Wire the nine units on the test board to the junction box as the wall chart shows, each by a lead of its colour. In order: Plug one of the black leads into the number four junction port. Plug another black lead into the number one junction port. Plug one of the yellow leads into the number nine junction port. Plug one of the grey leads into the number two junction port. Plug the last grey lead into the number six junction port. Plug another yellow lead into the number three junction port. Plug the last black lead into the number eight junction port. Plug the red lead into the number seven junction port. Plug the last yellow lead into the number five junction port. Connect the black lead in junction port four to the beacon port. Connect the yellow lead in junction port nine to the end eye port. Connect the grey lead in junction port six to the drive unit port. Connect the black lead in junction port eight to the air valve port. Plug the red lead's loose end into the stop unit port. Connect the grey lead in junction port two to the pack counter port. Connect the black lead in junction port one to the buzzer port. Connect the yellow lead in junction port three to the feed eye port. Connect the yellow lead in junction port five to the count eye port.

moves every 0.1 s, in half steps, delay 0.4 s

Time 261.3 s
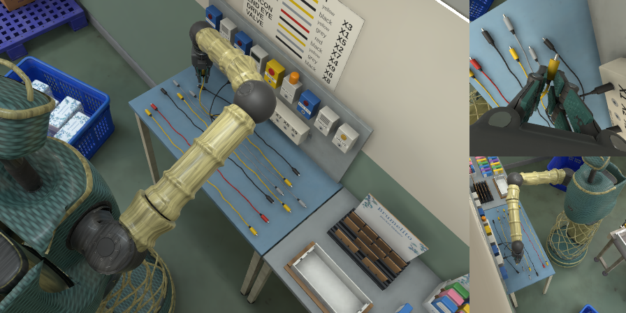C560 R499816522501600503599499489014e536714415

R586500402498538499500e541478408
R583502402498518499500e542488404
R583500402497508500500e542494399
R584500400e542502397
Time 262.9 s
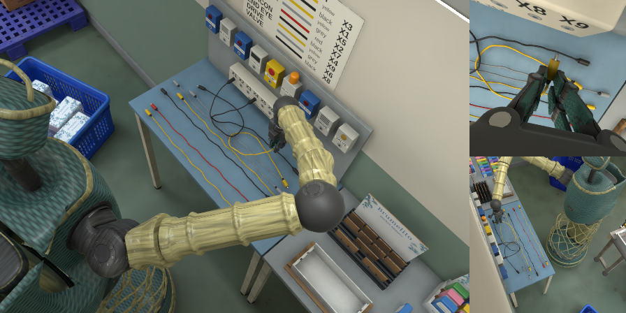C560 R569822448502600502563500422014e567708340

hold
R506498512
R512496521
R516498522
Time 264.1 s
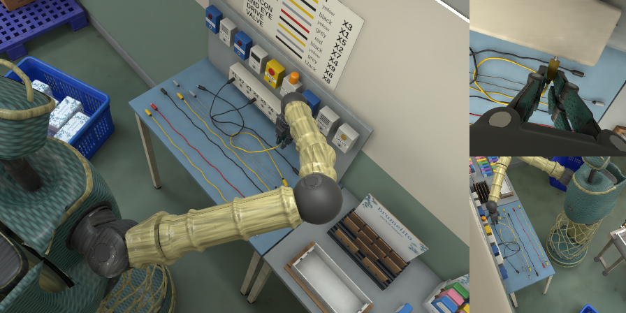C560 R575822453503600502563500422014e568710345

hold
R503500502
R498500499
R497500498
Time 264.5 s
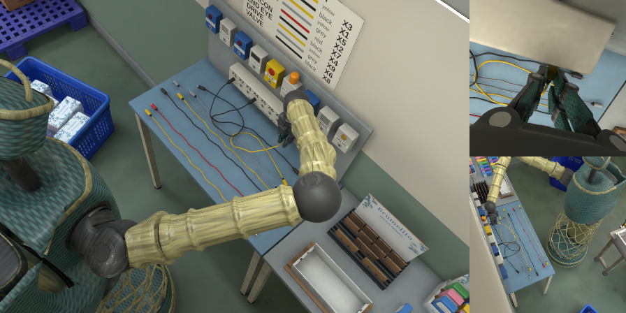C560 R577822455502600501563500422014e568710347

hold
hold
R499500502500500500513
R500500503
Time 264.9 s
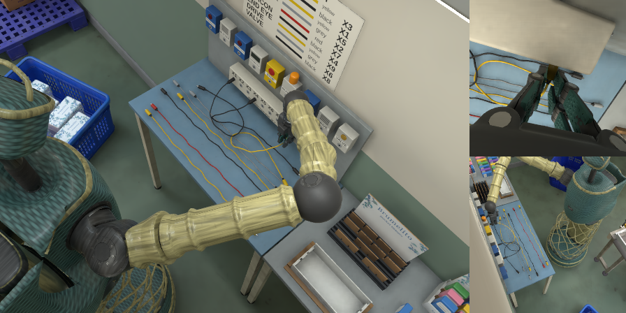C560 R577822455503600502563500422014e568710346

hold
R498498499
R492490494
R486480489
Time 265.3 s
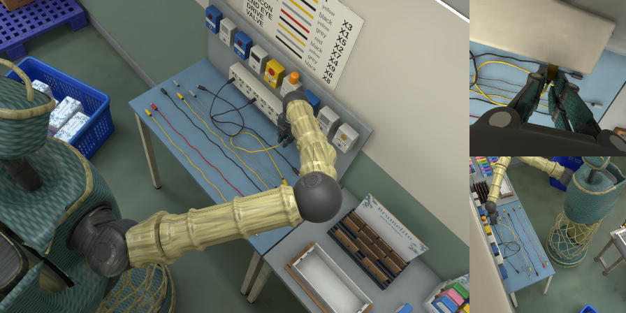C560 R577822455503600502563500422020e568710346

R476466475500504500500e496484465
R468456459500512500509e497480448
R479464437500532500500e496478432
R495478419500554500500e496484422
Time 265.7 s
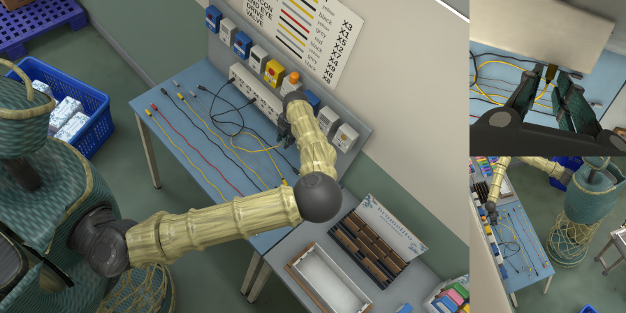C560 R577822454503600502563500422027e567709346

R510492413500568503500
R522500414500576503500
R530504420499580502500e494502431
R532508427499582502500e497508438
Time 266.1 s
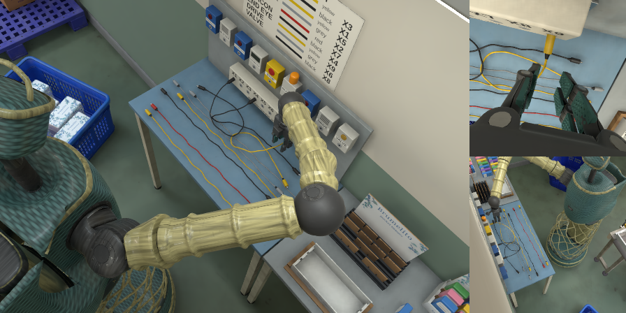C560 R572814445503600502553500415036e566705335

R536520432500582503500e497510448
R538534436500582503500e498512459
R536558442499580502500e503520472
R531576451499574502500e507522490
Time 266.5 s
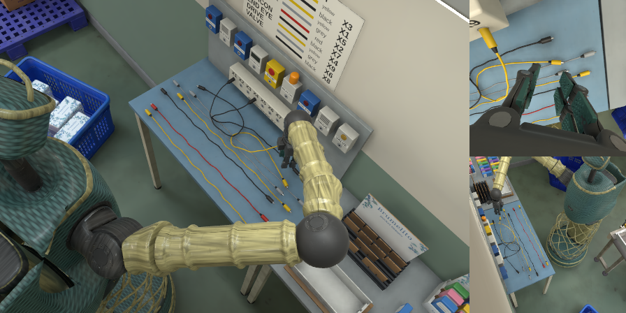C560 R576813427503600501500501400036e565704317

R523582465499554502500e510524503
R518574476500530500500e513528510
R511554486498512499500e510520507
R503532492e505512506
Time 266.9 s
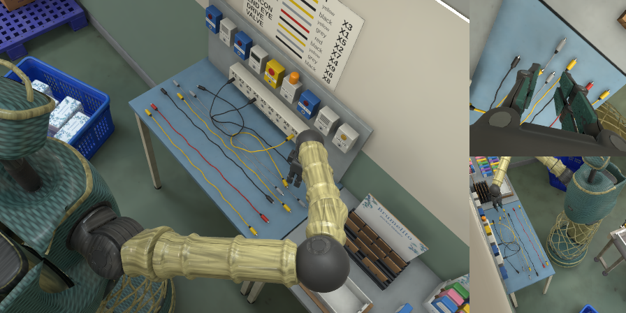C560 R584821412501600500441501419036e565708307

R500512497501500498500e502504501
hold
hold
hold
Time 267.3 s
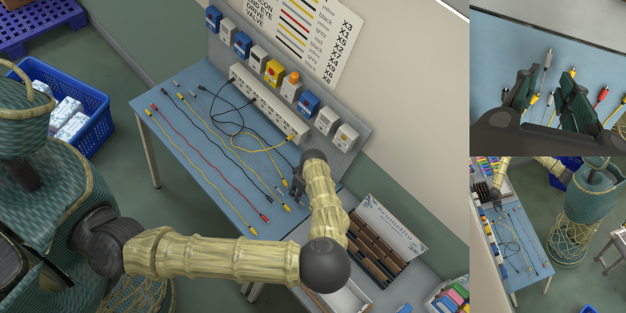C560 R588837406500600499421499439036e568713308

R500510503500498500488
R502520507500496500500
R504534508500494500500
R504546508500494500500e511520526
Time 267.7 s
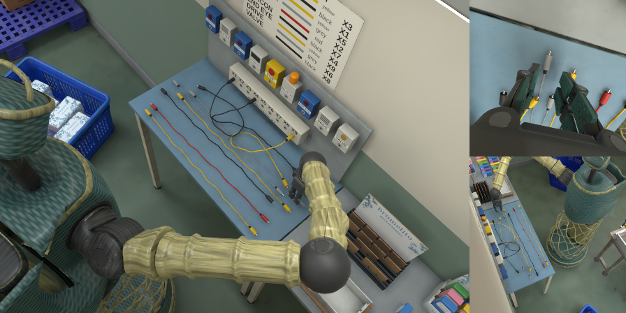C560 R588839405501600500421500439036e568713308

R502540504
R500526500
R498510499
hold
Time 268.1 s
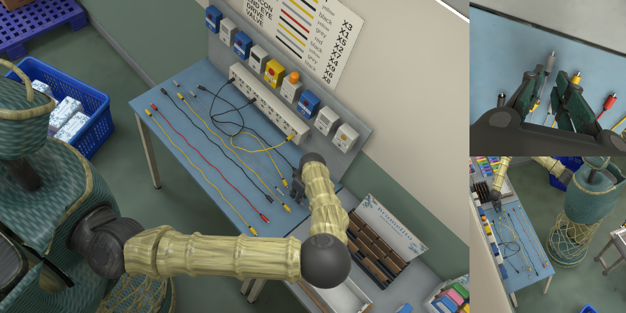C560 R589844407500600500423500437024e569715312

R497500500500500500476
hold
hold
hold
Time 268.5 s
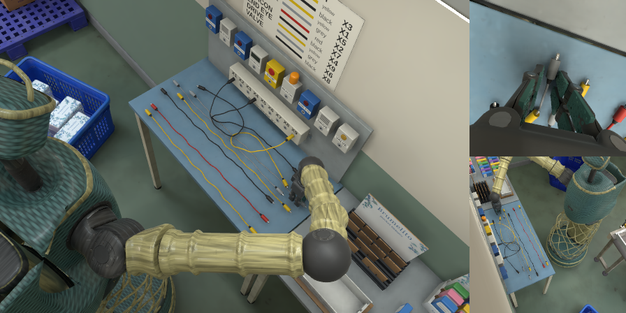C560 R590850407500600499424500436024e570717315

hold
hold
R500486500
R499470502
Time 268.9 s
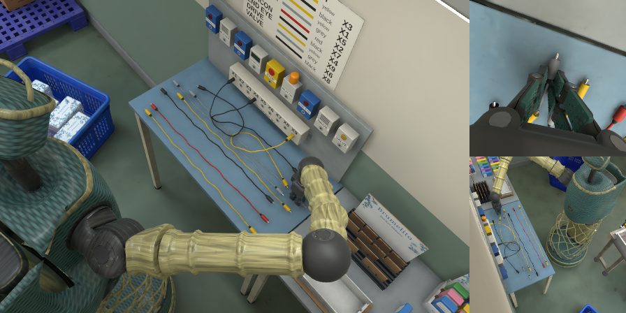C560 R589850407500600499424500436013e570717315

R499442502e491482476
R499418504498496499500e487476468
R495398516498480499500e485472476
R487392530498462499500e484464488
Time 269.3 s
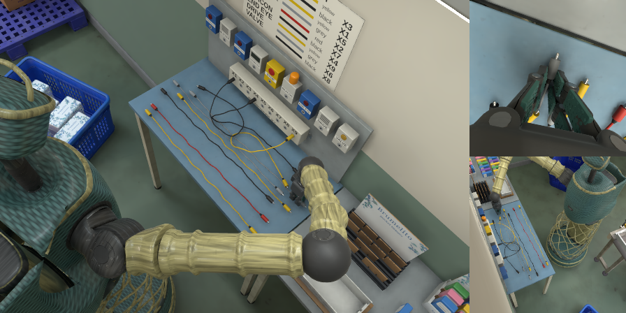C560 R590849407500600500424500436013e570717314

R469406555498444499500e488464516
R451428573498432499500e494468545
R437458585498424499500e498474566
R430480590500418500500e501482576
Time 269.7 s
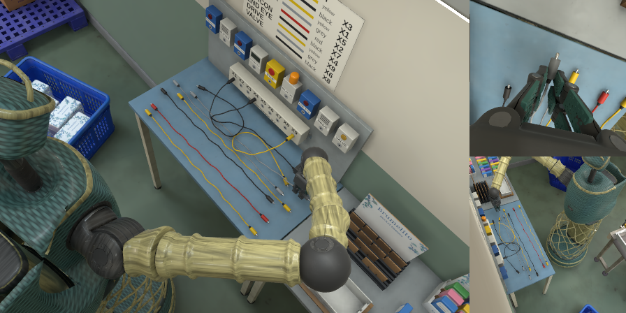C560 R589833409501600500428501431013e567712308

R429496589500416500500e502492581
R428500591500418500500e501496583
R422500594501420498500e499498589
R419498599501424498500e495498594
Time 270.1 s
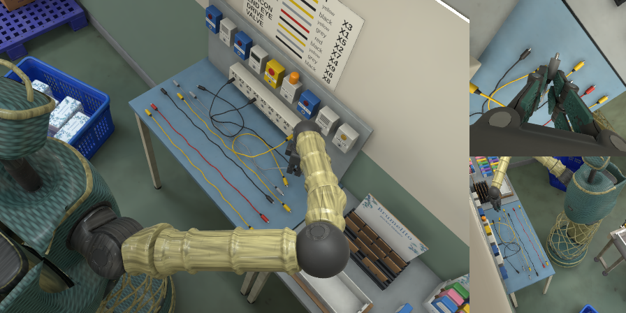C560 R580816423503600500470501405013e565705317

R416500602500438500500e490498600
R416500602502454501500e482498604
R416500602502476501500e476496606
R416500602e469496609
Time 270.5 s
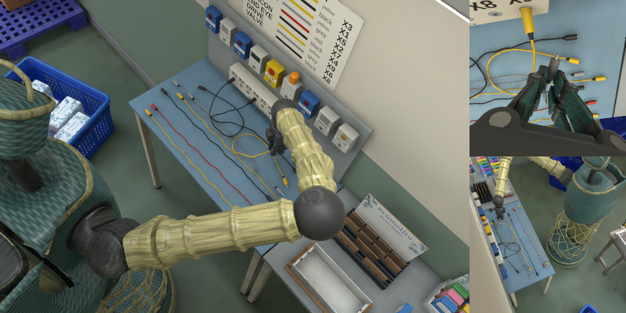C560 R564816443503600501532500405013e565703336

R416500602503500500500e462494609
R418500604e458500606
R420502605e456506607
R428508603e454514603
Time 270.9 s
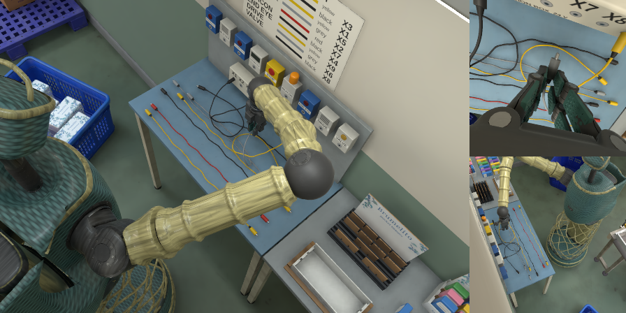C560 R546816466503600502563499423013e561702360

R452520594e462526589
R479530579
R497528555
R505520531
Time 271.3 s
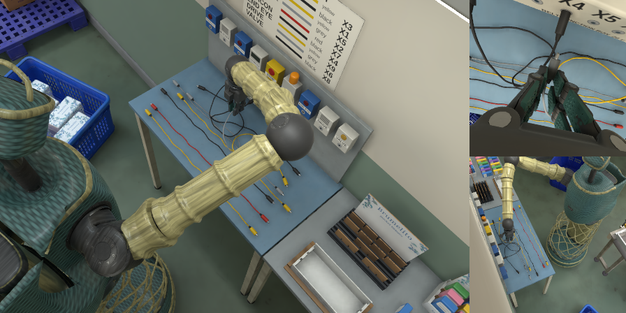C560 R528816488503600502564499423013e552702385

R505508514
hold
hold
hold
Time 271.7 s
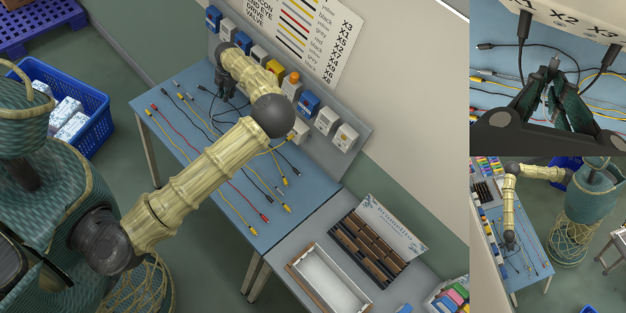C560 R521821506503600502564499423013e545708401

hold
hold
R501500498
hold
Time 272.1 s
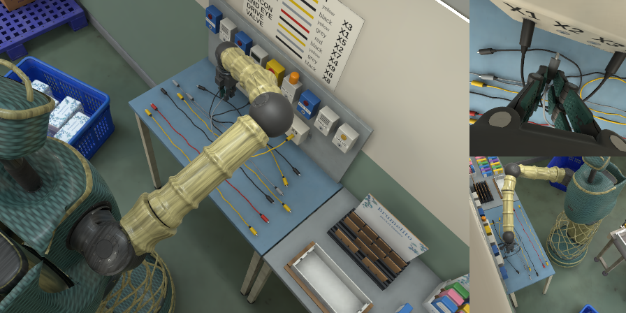C560 R521822508503600503564500423013e544709403

hold
hold
R506498509
R513498520
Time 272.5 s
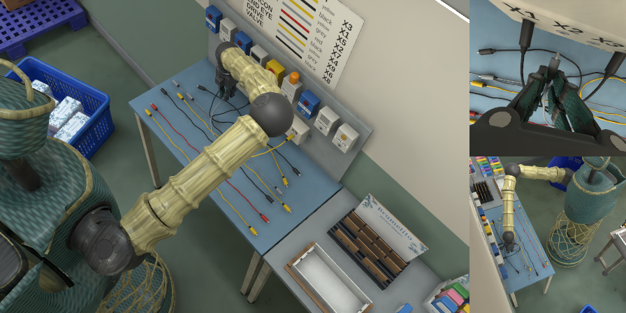C560 R522823508503600503563500423013e544709402

R516500522
R515500516e504516505
R514498511e506514502
R511498508e500506503
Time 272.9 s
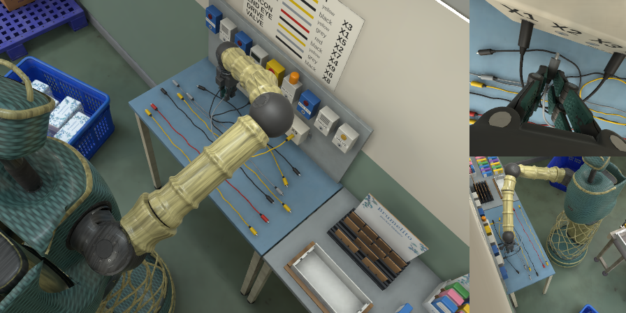C560 R522822508503600503563500423013e544709403

R512498511
R515500514
R515500514
R516500512
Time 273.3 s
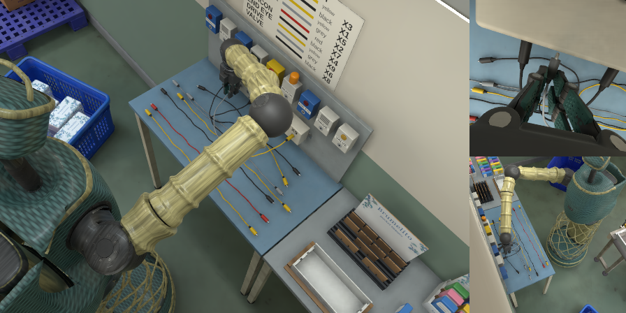C560 R526822512503600502563500423013e545712404

R511500508
hold
R505500504
R498500499
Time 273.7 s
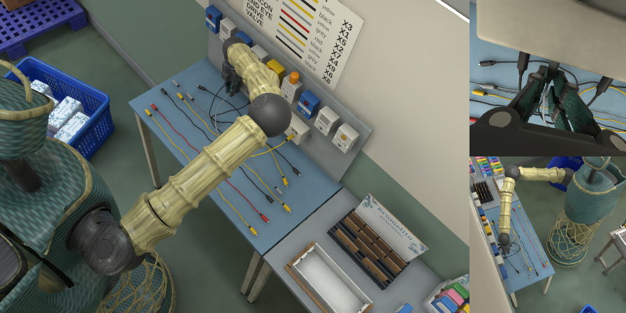C560 R528822514503600502563500423013e544713405

R497500498
hold
hold
R500498500500500500514
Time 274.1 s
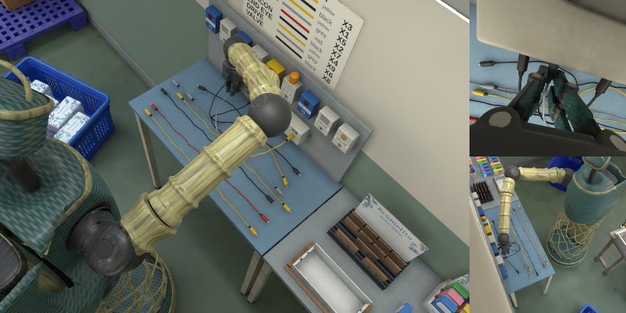C560 R528822514502600502563500423013e544713405

R502498501
hold
hold
R494492495
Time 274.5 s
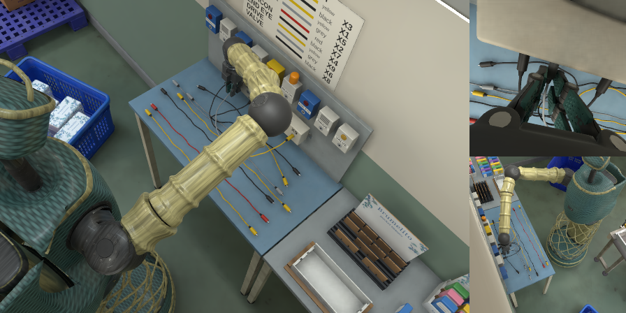C560 R528822514503600503564500423013e544712405

R484480488
R467464481500498500500e500474483
R453456480500492500509e498470483
R434466498497474500500e486480505
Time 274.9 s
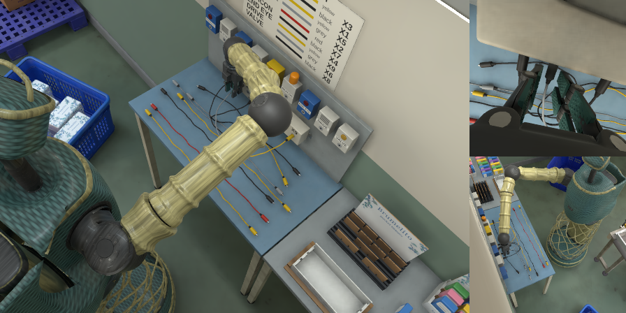C560 R528822514503600503564500423028e544712405

R417480521497456500500e479500529
R407494541497438500500e471516546
R406500550497424500500e467526555
R409502549497418500500e467534558
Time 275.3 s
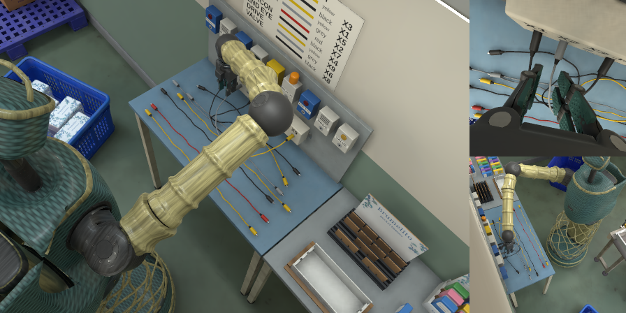C560 R520814510503600503568500426035e544707402

R413506550499418502500e467538558
R416518552499418502500e463546560
R422532554500418500500e459554562
R428556553498420499500e456564562
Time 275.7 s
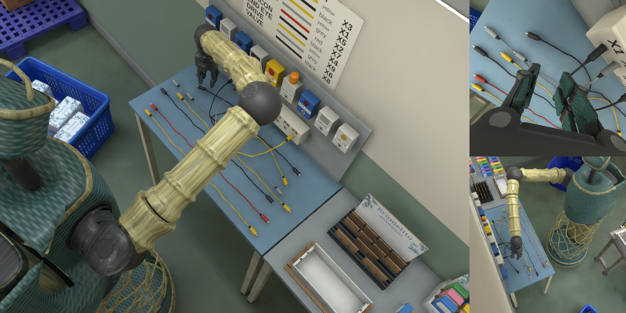C560 R499813519502600502595499469037e537709411

R435576551499428502500e456574562
R452584541500450500500e463572550
R470580527500474500500e472560534
R484558515502490501500e484542521
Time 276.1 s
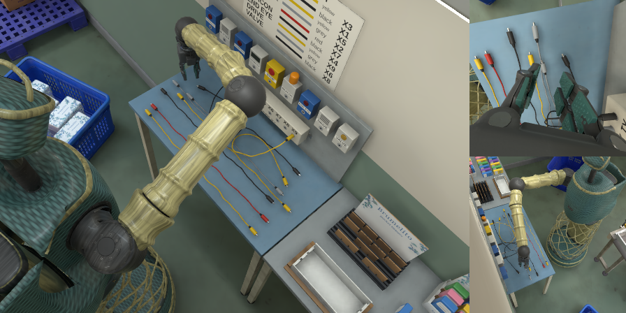C560 R482818531500600501595500531037e529719424

R494534508503498500500
R498514503
hold
hold
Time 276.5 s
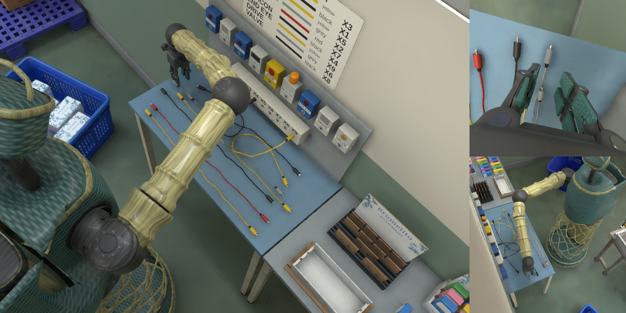C560 R472836539499600500580501560037e520734436

R501500498
hold
hold
R498510499500494500488
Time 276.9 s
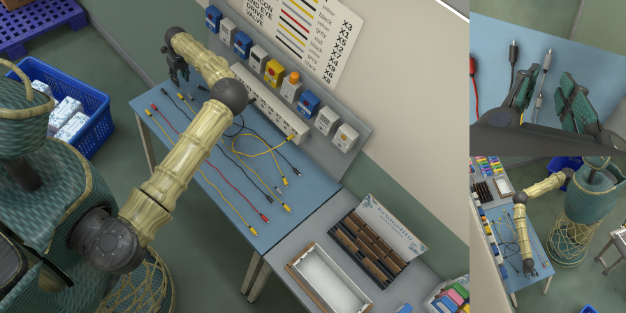C560 R471839540500600501580500561037e519737438

R497522498500490500500
R495536496500486500500
R496546499500486500500
R496540499500490500500e499530504
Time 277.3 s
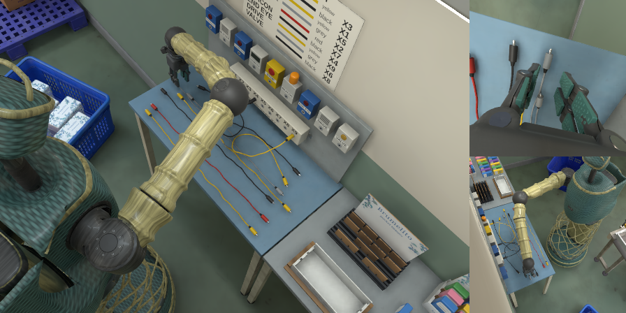C560 R472839540500600501579500561037e519737438

R498526499
R501512498
hold
hold
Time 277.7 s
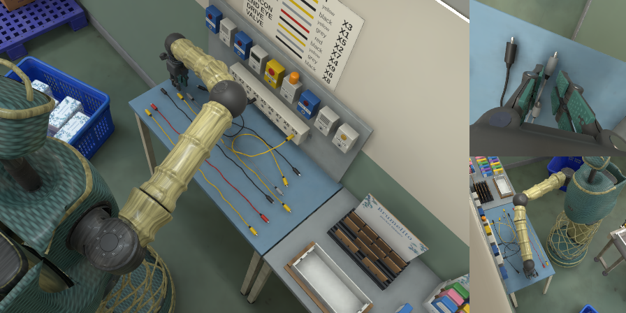C560 R471847539499600500573500568025e518741439

R500500500500500500476
hold
hold
hold
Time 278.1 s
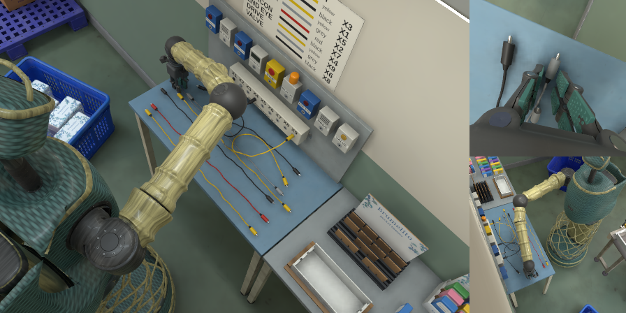C560 R471850539499600501572500569025e519744439

hold
hold
R500486500
R500468500
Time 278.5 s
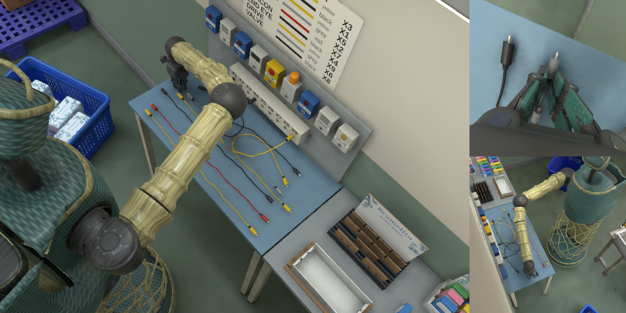C560 R471850539499600501572500569014e519744439

R505442504e506472492
R512418507500506500500e510462487
R531400505500532500500e512442481
R547394500500560500500e515430474
R560410483502576501500e529432461
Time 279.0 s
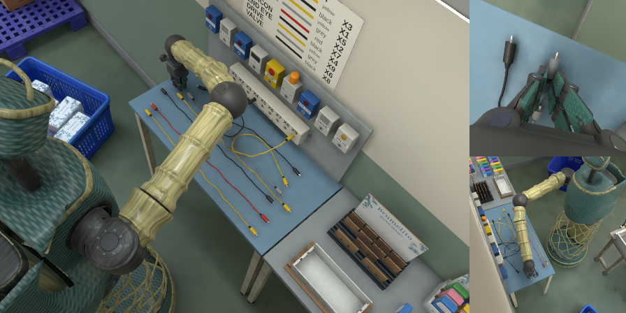C560 R471847539499600501572500569013e519742439

R566436462502582501500e540436450
R568462446502582501500e543444445
R567478437500584500500e541448441
R564490431500584500500e539450441
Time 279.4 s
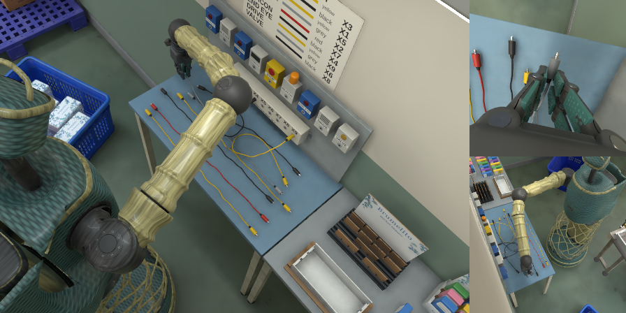C560 R477826540500600501587499550013e522730434

R565496426501582498500e538450439
R571500418500582500500e540454433
R577500410500578500500e541456425
R583500405500554500500e546462415
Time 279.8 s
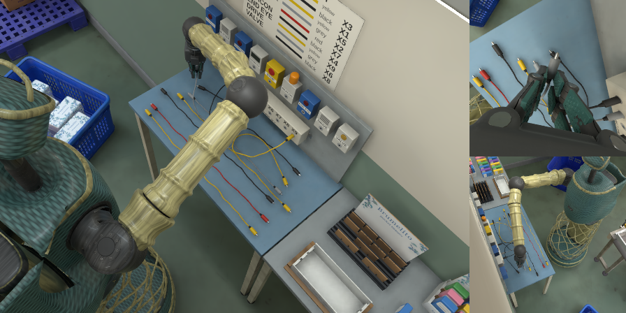C560 R492816529501600503599500488014e531717422

R586498402500528500500e554476408
R586498402499512502500e556484402
R586500402e552490399
R587504403498500499500e550498400
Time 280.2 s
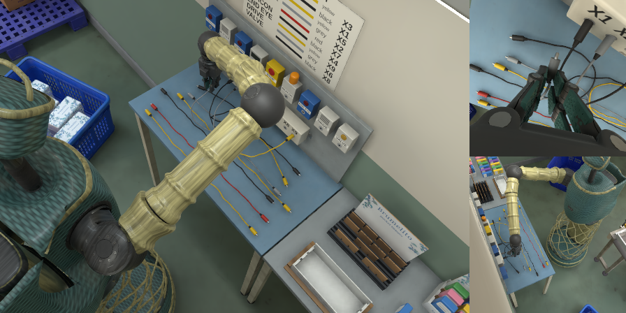C560 R508816511503600503573500432014e540706406

R590508410e545506406
R585518436e535516429
R575528463e525524459
R554528485e516524485
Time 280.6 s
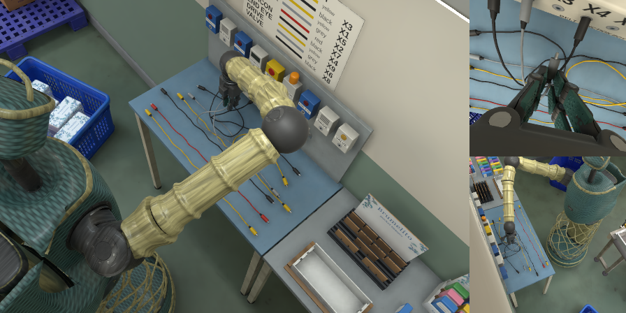C560 R527816489502600503563501423014e552701384

R531520498
R513508502
hold
hold
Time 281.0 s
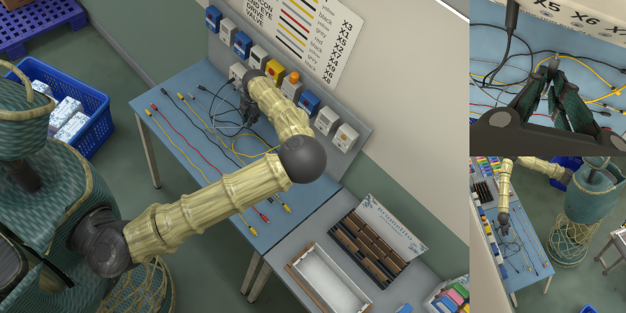C560 R545820474502600503563501423014e560705368

hold
hold
hold
hold
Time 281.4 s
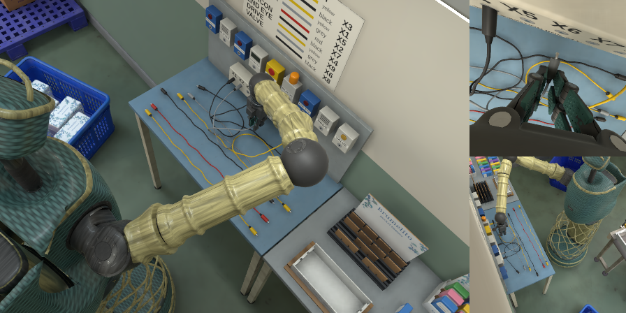C560 R550823473503600503563500423014e562707367

R497498500
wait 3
R504500511
R513498520
R517498520
R515500516
R513498512
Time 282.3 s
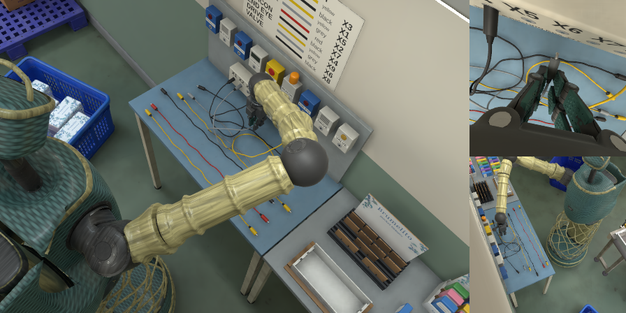C560 R550822474503600503563500423014e561707367

R510498510
R512498511
R515500514
R515500514e502510504
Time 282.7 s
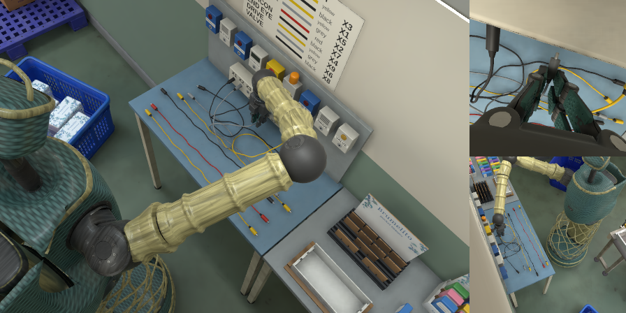C560 R553822478503600502563500423014e561708370

R515500514e503510502
hold
hold
R502500504
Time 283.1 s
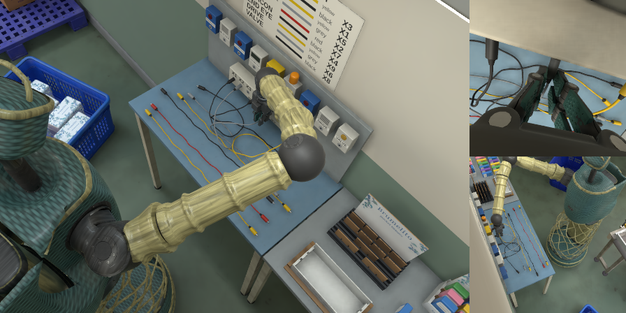C560 R555822479502600502563500423013e561709372

R498500499
R497500498
hold
hold
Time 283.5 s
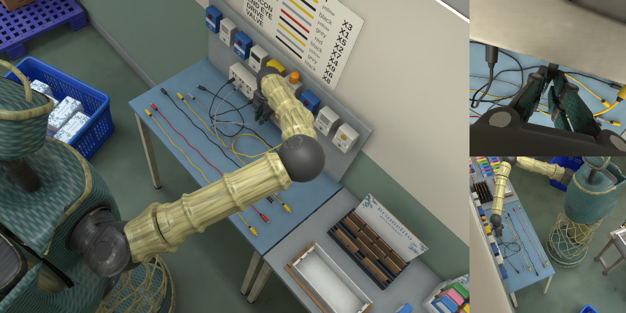C560 R556822480502600502563500423013e561710372

R499500502500500500514
R500500503
hold
R499498502
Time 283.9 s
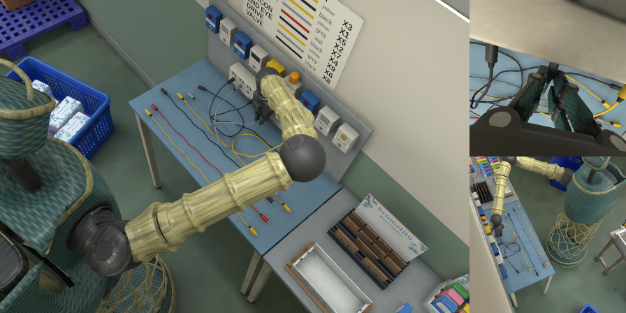C560 R556822480503600503563500423013e561709371

R494490495
R485480486
R475466474
R471456461500502500508e501472458
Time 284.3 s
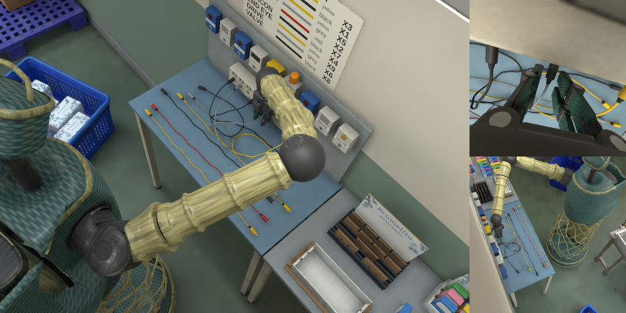C560 R556822480503600503563500423028e561709372

R487464440500512500500e507476440
R507480420499528502500e509478427
R524492401499548502500e511482411
R532498387499564502500e509484397
